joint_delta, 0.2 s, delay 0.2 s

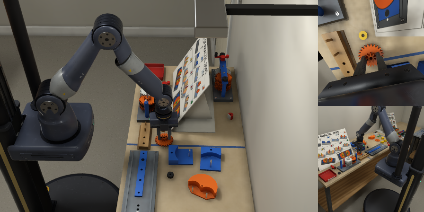R joints -4 46 97 1 37 89, 480 29 826, 0 1 -100, 100 6 0, 30. Torso joints 505. Base. Camera 527 -1120 2022, -4 75 -67, 100 4 -2

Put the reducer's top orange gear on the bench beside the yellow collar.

R499504501500495501490 B500500500
